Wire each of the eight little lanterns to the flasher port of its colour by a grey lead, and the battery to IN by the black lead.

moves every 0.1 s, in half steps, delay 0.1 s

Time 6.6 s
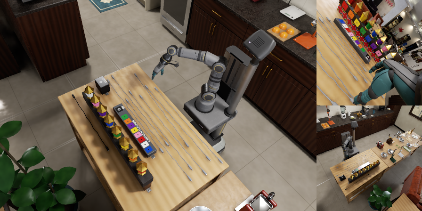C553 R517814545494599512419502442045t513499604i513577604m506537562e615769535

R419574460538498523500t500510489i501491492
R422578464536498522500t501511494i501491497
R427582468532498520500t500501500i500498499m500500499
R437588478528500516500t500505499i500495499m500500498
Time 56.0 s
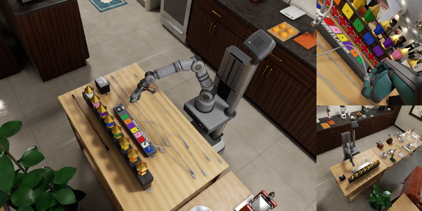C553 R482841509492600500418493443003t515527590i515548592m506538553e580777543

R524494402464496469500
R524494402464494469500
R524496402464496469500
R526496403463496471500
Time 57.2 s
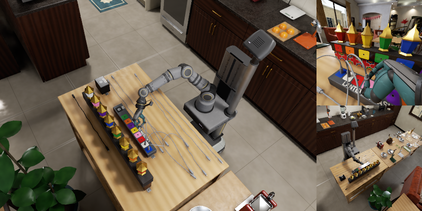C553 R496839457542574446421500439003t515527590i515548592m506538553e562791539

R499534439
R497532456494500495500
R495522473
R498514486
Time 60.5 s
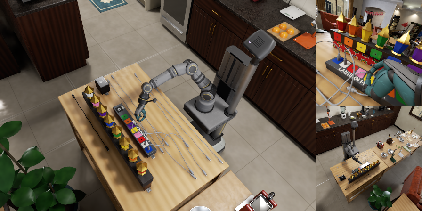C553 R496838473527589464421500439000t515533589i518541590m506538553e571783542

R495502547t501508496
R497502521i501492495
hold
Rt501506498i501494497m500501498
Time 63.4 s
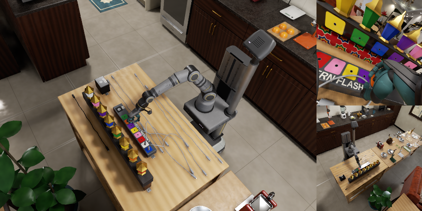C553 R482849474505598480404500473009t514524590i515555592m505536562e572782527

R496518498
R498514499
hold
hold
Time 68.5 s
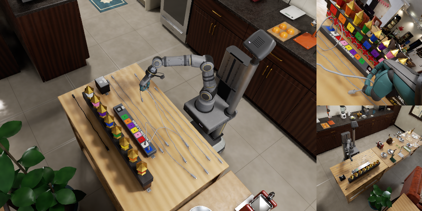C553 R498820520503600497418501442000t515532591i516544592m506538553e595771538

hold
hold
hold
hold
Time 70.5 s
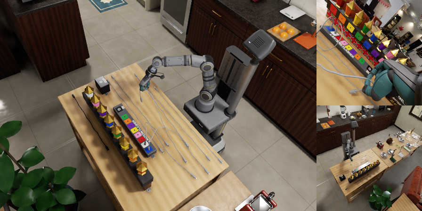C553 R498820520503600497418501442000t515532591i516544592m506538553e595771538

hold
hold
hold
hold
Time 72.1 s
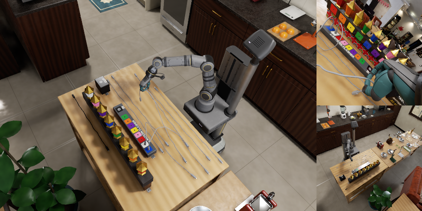C553 R499821520502600498418500442000t515532590i516544592m506538553e595771538

R528534462510500507500
R531540460510500507500
R535542457510500507500
R536544455512500508500
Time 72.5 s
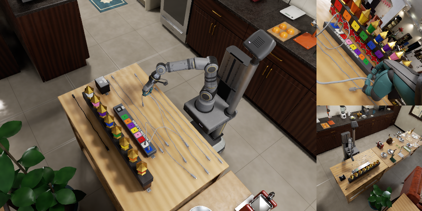C553 R503827514498600503418500442000t515532590i516544592m506538553e601769534

R536546455512500508500
R536546453513500509500
R536546453512500508500
R536548455513500509500
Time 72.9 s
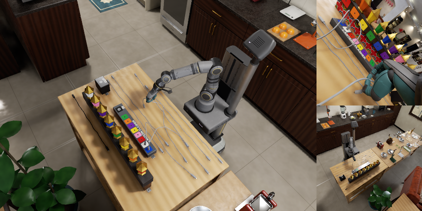C553 R509835506493599510418500442000t515532590i516544592m506538553e607769530

R534550459512500508500
R530552461513500509500
R526552466512500508500
R523554471512500508500e504502484
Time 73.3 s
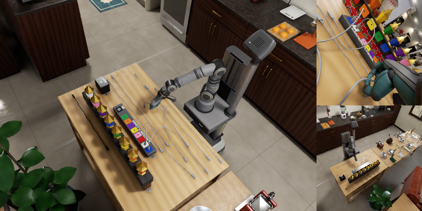C553 R515843500488598518418500443000t515532590i516544592m506538553e611769528

R520554474510500507500
R519554476510500507500
R518554478510500507500
R517548479510500507500
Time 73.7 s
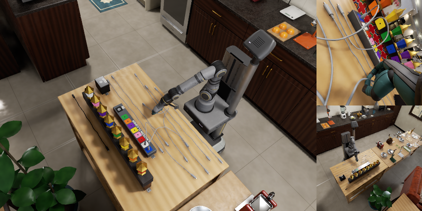C553 R518851496484596523418500443000t515532590i516544592m506538553e611769525

R512540484
R508526488505500503500t500504498i501496497m500500502
Rt499495500i499507499m500498504
Rt499489502i498514500m500499508
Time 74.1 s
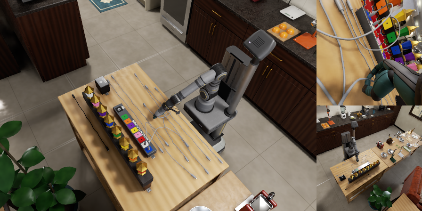C553 R520858493481594528418500443000t515532590i516544592m506537554e611770520

Rt500488502i498515500
Rt500491501
Rt500496499i499503500m500501502
Rt500499499
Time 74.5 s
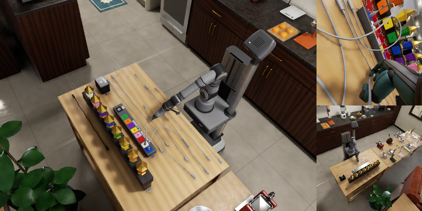C553 R521858493481594528418500443014t514521591i514559591m506536561e611770519

Ri500499500
hold
hold
hold
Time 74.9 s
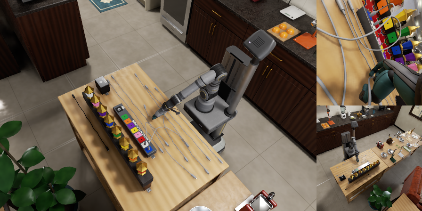C553 R521858493481594528418500443015t514520591i514558592m506537562e611770519

R503496504t500497500i500503500
R508492506
R513486511t499494500i499507500
R513478513t500498500i500502500
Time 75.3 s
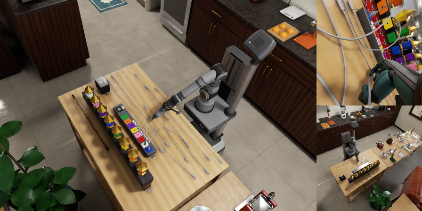C553 R521858493481594528418500443018t514518591i514560592m506537562e611770520

R507458521t499495500i499504500
R497440528t500499500i500501500
R478426536506506501500
R460426540514512503500t500503500i500498500
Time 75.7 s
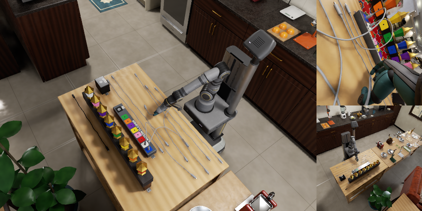C553 R522851497481594528418500443024t513514591i513564592m506537562e616769523

R442444540524520505500i500497499
R435466537530524508500t500506499i501493498m500500498
R441484529528524507500t501508498i502491497m500500497
R458498522523518503500t501508498e426496546
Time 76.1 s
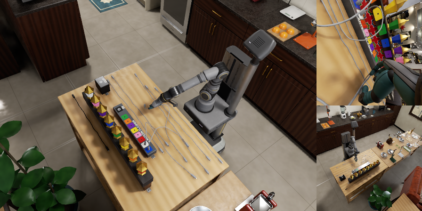C553 R515842503482590540413505451019t513517591i514561591m506537562e614769522

R468498515517512502500t501507498i501494499m500500497e400502611
R467490513513510506500t500496501i499505502m500499503e400510620
R471484510506508510500e431514582
Ri499506502
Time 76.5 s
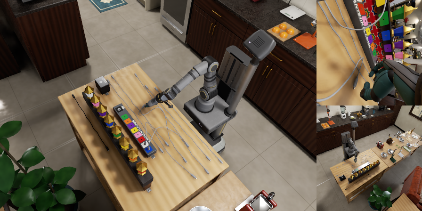C553 R509841507485584552409509460008t514525589i515554589m506537559e599769536

R495498502503502504500
R498500499
hold
hold
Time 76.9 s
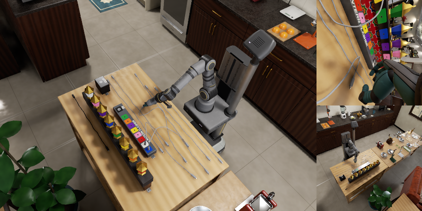C553 R506840508483583554408506462017t514519590i514560591m506536562e596771539

hold
B500502500
B499512500
B498528500
B498544499
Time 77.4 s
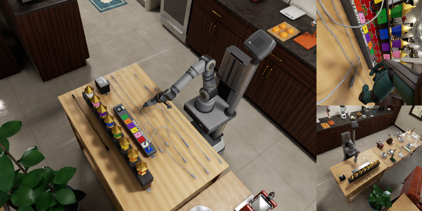C553 R507840507484583554408506462017t514519590i514560591m506536562e596771538

B498553499
B497552499
B497542500
B498525500
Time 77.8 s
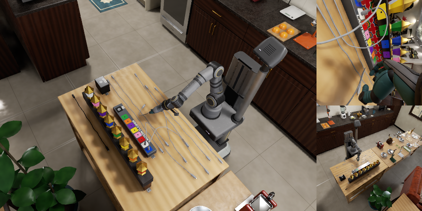C553 R519840491483582554408506462017t514519590i514560591m506536562e608771523

hold
hold
hold
hold
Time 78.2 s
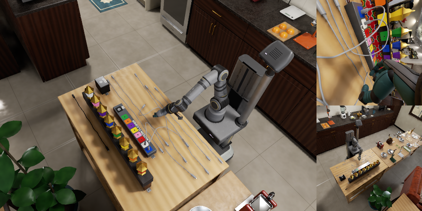C553 R523840487484583554408506462017t514519590i514560591m506536562e612771519

hold
hold
hold
R492498507500506500500
R482498514502512501500
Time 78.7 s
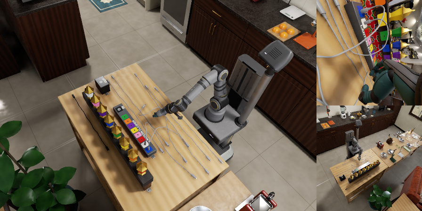C553 R523840487483582554408506462017t514519590i514560591m506536562e612771519

R468496524503524499500
R457496532504532500500
R447496541505540498500i500499500
R441498547507544499500i499500500
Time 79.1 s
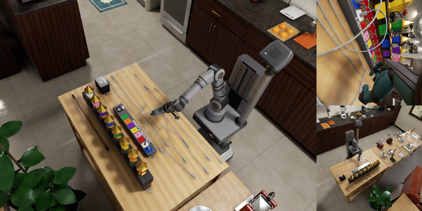C553 R519839490490582556404507473017t514519590i514560591m506536562e606773520

R440498550507546499500t500503500i500497500m500500499
R440498550509546500500t500501500i500499500m500501500
R440496550509548500500t500502500i500498500
R440496550509546500500i500500501m500500501
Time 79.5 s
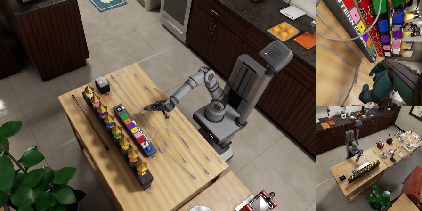C553 R511839497504580560400508496015t514520590i514559591m506536562e592779521

R440498550507546499500
R442502550507546499500t500499500
R448520550507544499500t500499500
R458542549507542499500i500500499e442576478
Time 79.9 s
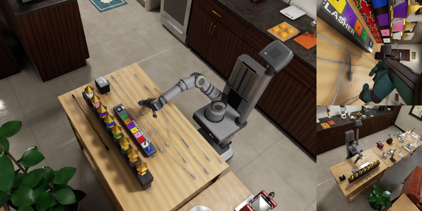C553 R501838506521577560403509523014t514521590i514558592m506536563e580789517

R473566545506534501500
R489580537506526501500
R498574526504516502500
R504556515502508501500
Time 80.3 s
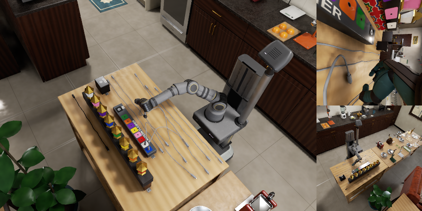C553 R495848514536575556412508547015t514520590i514558591m506536563e571801514

R504532506500504500500
R501514503
hold
R500500500
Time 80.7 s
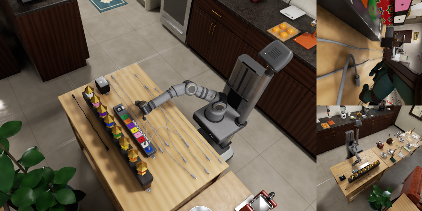C553 R496855516539574555414507551015t514520590i514558591m506536563e570803514

hold
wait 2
R503508504
R507518508500498500500t500502500i500498500m500500499
R508532511t500501500i500499500
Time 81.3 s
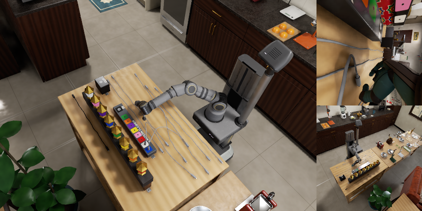C553 R496856516539574555414507551015t514520590i514558591m506536563e570803514

R510538512t500503499i500497499
R506536505499498502500t500501500i500500501
R503528504
Rt500499501i500501501m500500501
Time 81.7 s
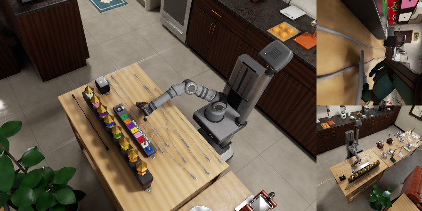C553 R497861518538574555414507550012t514522590i514556591m506536562e570803516

R500508500
hold
Rt501505500i501495500
hold
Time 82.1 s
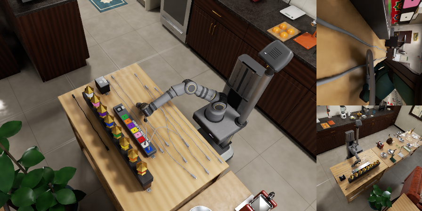C553 R497863518537575555413506550013t514522591i514557592m506536563e570803516

hold
Ri500495500
Ri500495500
Rt500501500i501495500
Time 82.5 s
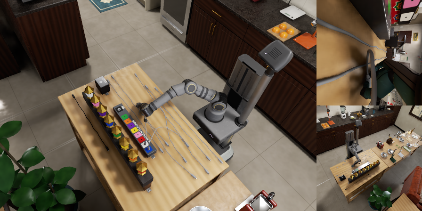C553 R497863518537575555413506550005t515526591i515552592m506536563e570803516

Rt500502500i500499500
Rt500500499i500499499m500500499
Rt500503498i501496498m500500498
Rt501506496i502492496m500500497
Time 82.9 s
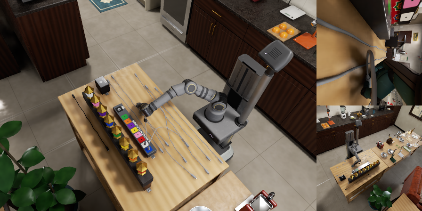C553 R497863518537575555413506550004t515527590i515550591m506536562e570803516

hold
Rt501508497i501492497m500500497
Rm500500497
hold
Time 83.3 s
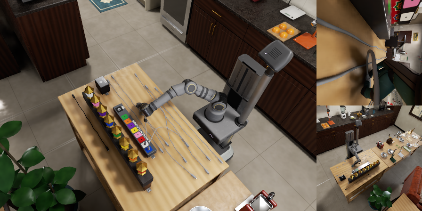C553 R497863518537575555413506550003t515527590i516549591m506536559e570803516

Rm500500497
hold
R502494501
R502482501t501509496i502491496m500500498
R502464496500498504500e510484507
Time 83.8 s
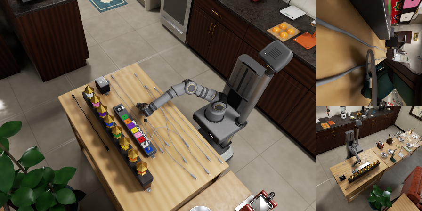C553 R497863518537575555413507549003t515527590i515549592m506536555e570803516

R502444492499496515500t501506497i501494497m500501498e522466511
R505424485498494526500t501503499i500496498e536448513
R507408481498490535500e550432511
R507398477498488541500t500504498e560428509
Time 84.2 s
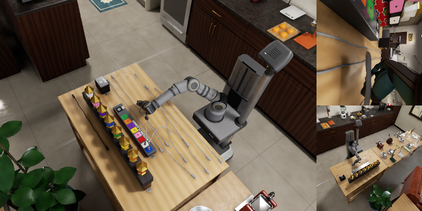C553 R497854517529578556412499547003t515527590i516548592m506537553e573798518

R509396473497488543500e564428507
R509400469492488543500e565434503
R510408467489486541500e566442501
R508422461485484539500e566450501
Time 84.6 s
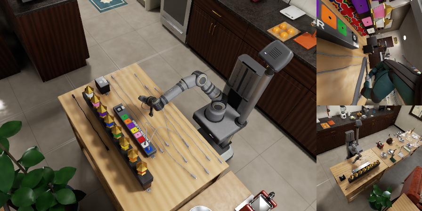C553 R498837512504584554412478541003t515527590i516548592m506537553e584786519

R509434455481482538500
R509448451476482535500
R509462444472480531500
R508474444469478527500
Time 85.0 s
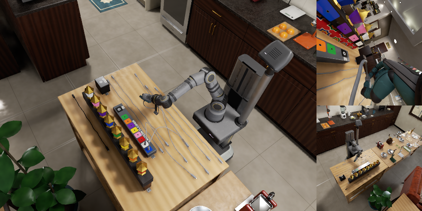C553 R499827505483587546414464536003t515527590i516548592m506537553e595778519

R507484441467478522500
R507490441466478519500
R507494441463478517500
R506498443460478514500
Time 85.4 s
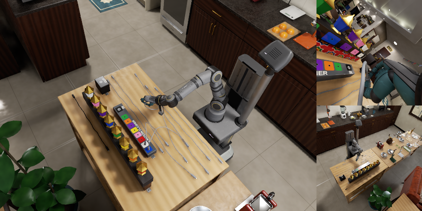C553 R499823494464590523416458533003t515527590i516548592m506537553e603773518

R505502445459480511500
R504504446459482507500e520494501
R503508448458482504500
R503510448455482500500
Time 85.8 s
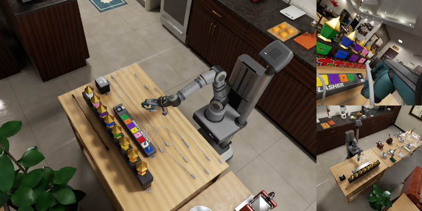C553 R500823483457590497414460533003t515527590i516548592m506537553e609771516

R503512448455484500500
R501516447454484498500
R502520445455484496500
R501524445457484492500
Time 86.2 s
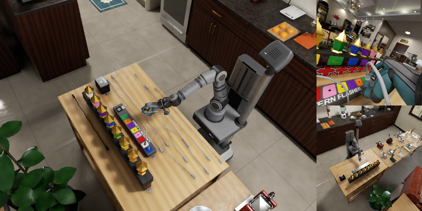C553 R501825473458586470411469534003t515527590i516548592m506537553e610771517

R501528445458486490500
R499532444458486486500
R499536444459486484500e453522528
R496542440461488483500e442528527
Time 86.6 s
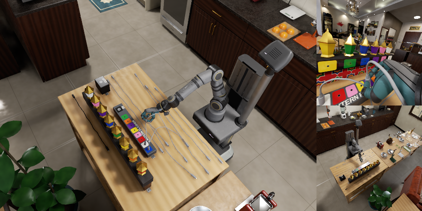C553 R501830463467577446407483532003t515527590i516548592m506537553e606773520

R489550437465490485500t501504499e430538524
R481554435472492489500e421548519
R475556438479494492500
R475548447487496494500
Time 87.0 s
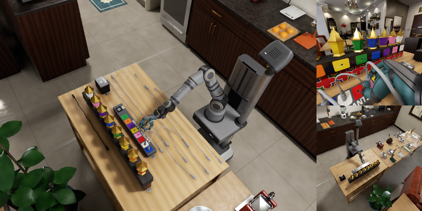C553 R500838452477568430404496529003t515527590i516548592m506537553e595779524

R477540460493498496500t500505498i500495498
R480528472496498498500
R486518482
hold
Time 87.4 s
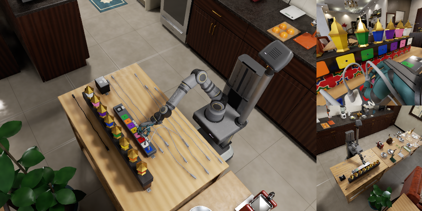C553 R496845445479565427404500527003t515527590i515548592m506537553e584786525

R497502496
hold
hold
hold
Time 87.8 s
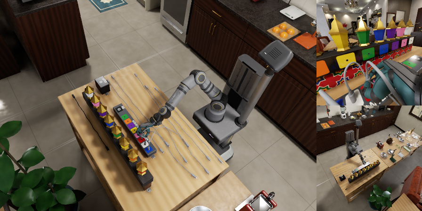C553 R495845444479565427404500527003t515527590i515548592m506537553e583788524

hold
hold
hold
R498508499499500502500
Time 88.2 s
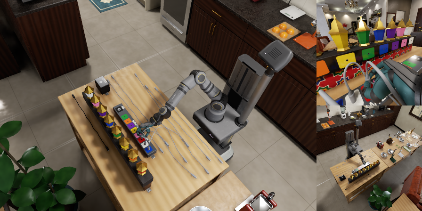C553 R495845444479565427404500527003t515527590i515548592m506537553e583788524

R496514498
R496516498
R498514499497500501500
R500510500
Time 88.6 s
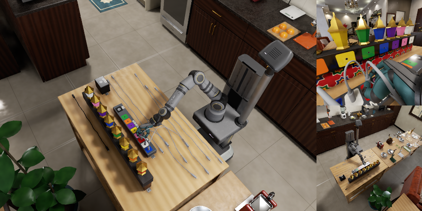C553 R495847444479564427404499527003t515527590i515548592m506537553e581790525

R500510500
hold
Rt500506498i501494497
Rt500507497i501493496
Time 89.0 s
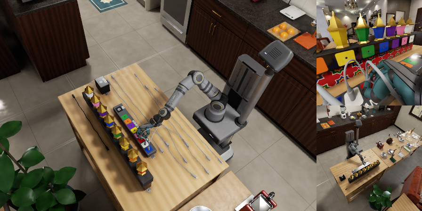C553 R495849444478563426404499527003t515527590i515548592m506537553e580791527

Rt501508497i502492496
Rt501509496i502491495
Rt501513494i502488493
R498502499502500501500t502521488i504481486m500500501
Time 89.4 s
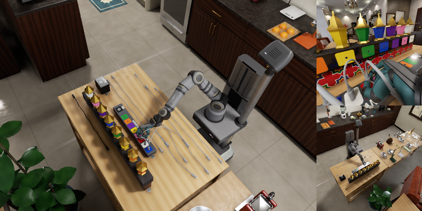C553 R495849444478564426404499527003t515527590i516548592m506537553e580791527

Rt504527480i505476478
Rt504528480m499500500
R500502500m500500499
R500506500501500503500t504528479i506475478
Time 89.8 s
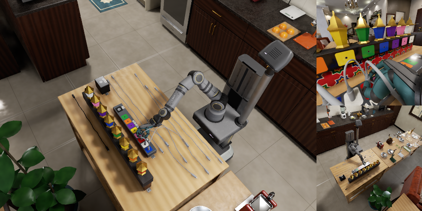C553 R495849444478564426404498527003t515527591i516548592m505537554e580791526

R501508498t504528478
R501512498
R501514498499500502500
R501516498
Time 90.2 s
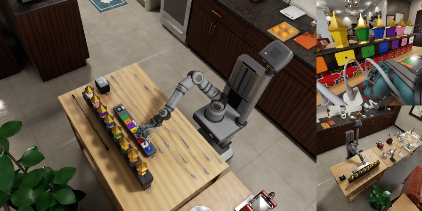C553 R495849444477564426404497527002t517528591i516548592m506537553e579792527

R501516498e488518512
R502518496t501528478i506474477e488520512
R504518497e488522512
Re491518509
